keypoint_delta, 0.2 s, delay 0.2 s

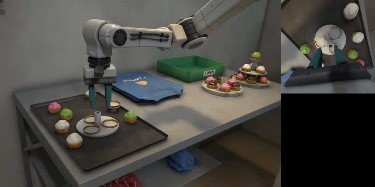R -115 323 733, 1 100 0, -95 1 -32, 40. Base. Camera 410, 2 36 93, 100 -5 0

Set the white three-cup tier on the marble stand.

R493514495498500499497499500 B500500500
